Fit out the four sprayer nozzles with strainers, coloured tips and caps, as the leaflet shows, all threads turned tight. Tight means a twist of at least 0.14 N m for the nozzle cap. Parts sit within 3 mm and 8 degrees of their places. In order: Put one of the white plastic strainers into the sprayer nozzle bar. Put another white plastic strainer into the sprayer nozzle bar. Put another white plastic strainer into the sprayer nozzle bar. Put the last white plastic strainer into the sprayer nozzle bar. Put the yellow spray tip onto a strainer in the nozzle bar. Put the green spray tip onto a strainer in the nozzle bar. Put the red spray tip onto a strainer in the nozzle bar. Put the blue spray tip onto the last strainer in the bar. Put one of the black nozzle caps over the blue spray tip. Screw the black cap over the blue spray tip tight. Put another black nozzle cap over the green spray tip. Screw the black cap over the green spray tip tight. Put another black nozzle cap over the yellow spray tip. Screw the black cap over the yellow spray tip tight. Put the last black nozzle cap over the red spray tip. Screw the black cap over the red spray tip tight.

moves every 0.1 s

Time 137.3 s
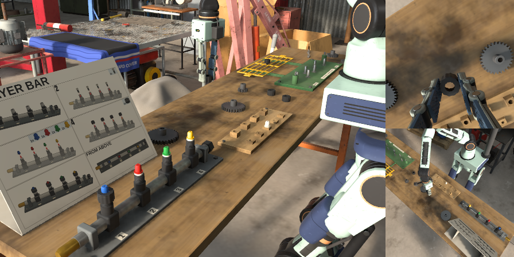C524 R510594570500600501571499570030e589485568

R489500449499482500500
R489500450499482500500
R489500448499481500500
R490500448500481500500e479502492
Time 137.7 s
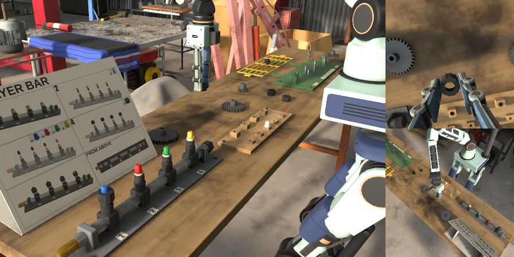C524 R505594547500600501548500588030e581484564

R490500450500482500500
R490500450499482500500
R489500450499482500500
R489501449499482500500
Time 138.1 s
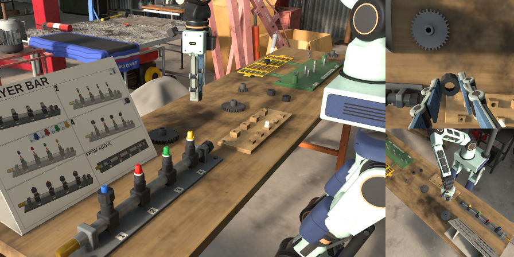C524 R500594526500600501522500597030e571485560

R490501449500482500500
R490500450500482500500e472508484
R490500450500482500500e472510483
R489500450499482500500e472510480
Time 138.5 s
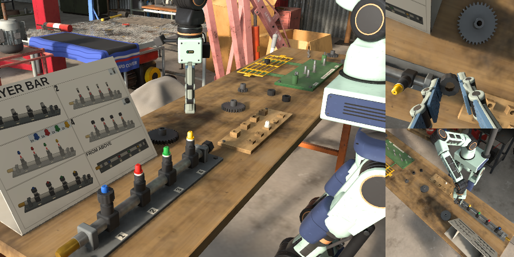C524 R495594503500600501495499600030e558488552

R489500450499482501500e472510478
R489500448499482501500e471511475
R489500449500482501500e472511472
R490500451500482500500
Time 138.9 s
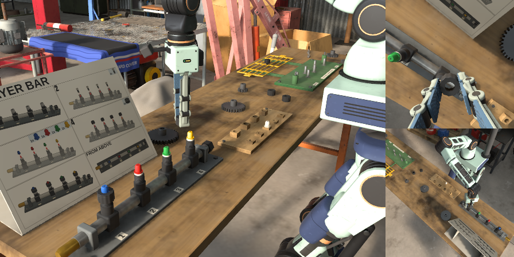C524 R490594481500600501468499595030e545493541

R490500452500483500500
R491501455499484501500
R493501468499488501500
R496500480499493501500
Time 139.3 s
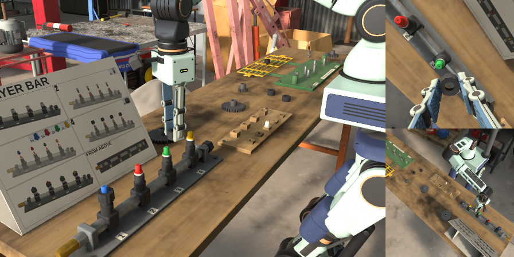C524 R486594462500600501447499585030e536497529

R498500491
R500500498500499500500
hold
hold
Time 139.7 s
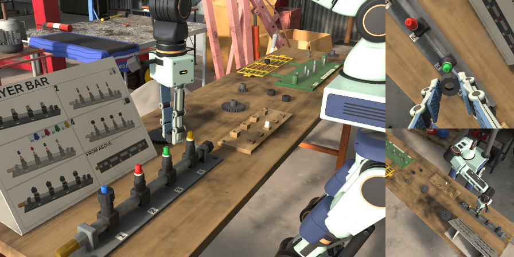C524 R485594460499600501444499583030e535498527

R495501497500499500500
R491502494
R491507493500499500500
R493512495500498500500
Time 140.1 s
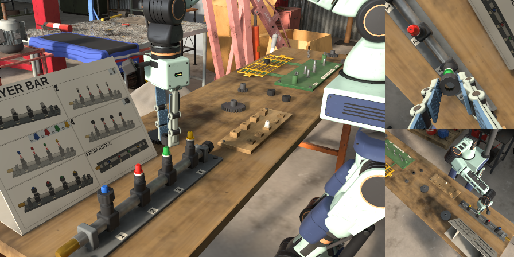C524 R482596458500600501443500582030e533500525

R495513497e495511498
R499512499e496509500
R500510500e498505501
R500509500e498505500
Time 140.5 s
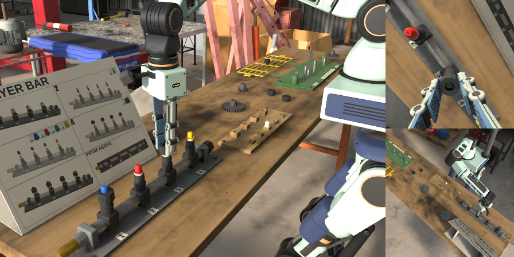C524 R481601458500600501442499582030e531504524

R500508500
R500507500
hold
hold
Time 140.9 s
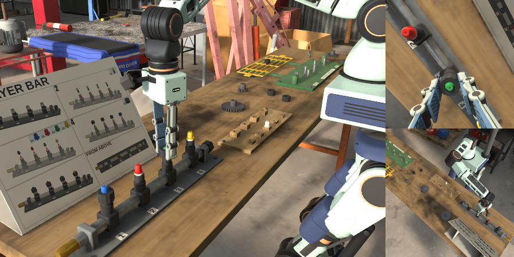C524 R481603458500600501442499581030e531505524

hold
R499503500500516501500
R499503500500534500500
R499502500500546500500
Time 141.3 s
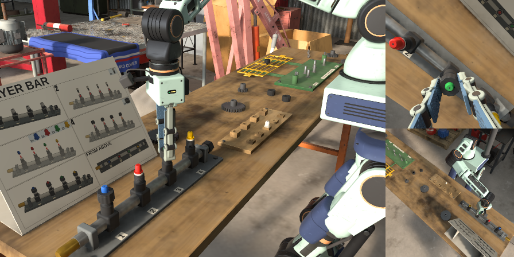C524 R481603458500600501472499596030e531503523

R499501500500553500500e502490493
R499501499500555500500
R499501499500555500500
R499501499500556500500
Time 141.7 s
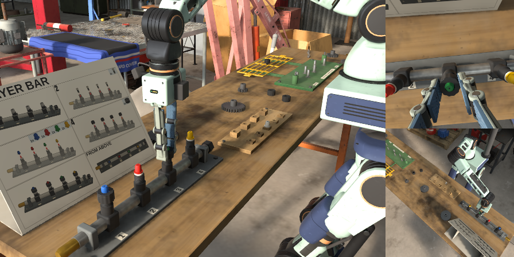C524 R481603458500600501550500587030e532498519

R498501499500556500500e503489489
R498501499500557500500
R498501499500555500500
R498501499500556500500
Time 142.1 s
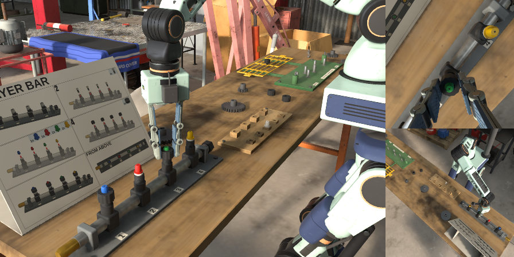C524 R481603458499600500598500521030e534492514

R498501499500556500500e503489486
R498501499500557500500
R498501499500557500500
R498501499500557500500
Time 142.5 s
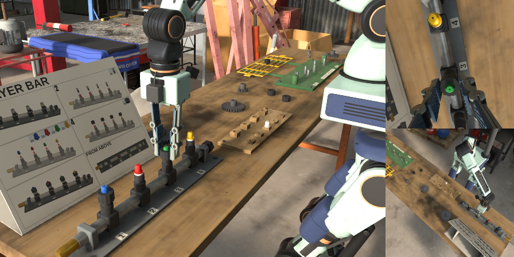C524 R482603458499600500581501441030e536486508

R497501499500555500500e504493485
R497501499500556500500
R497501499500556500500
R497501500500556500500
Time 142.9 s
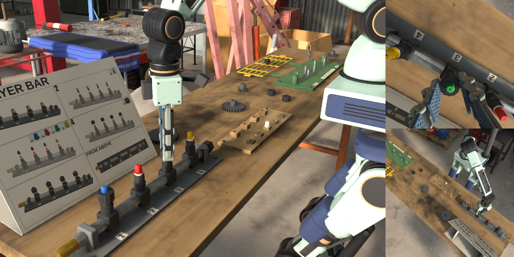C524 R482603458500600501512501401030e538483501

R497501500500556500500
R497501500500557501500
R497501500500557501500e505494484
R497501500500556501500
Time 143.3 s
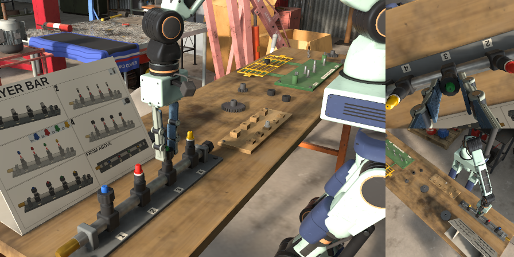C524 R482603457500600500434500425030e540480493

R497501500500557501500
R497501500501556501500
R497501501501554501500
R497501501500549501500
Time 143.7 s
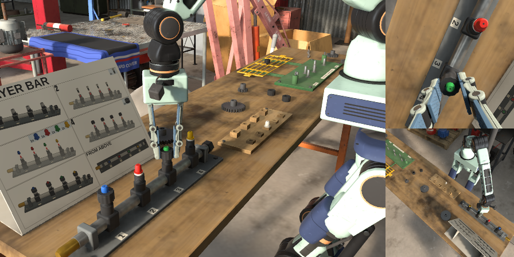C524 R482603457500600500400500496030e543478485

R497501501500540500513e503499489
R497500501501524500500
R497500501501506501500
R500500500500485500500
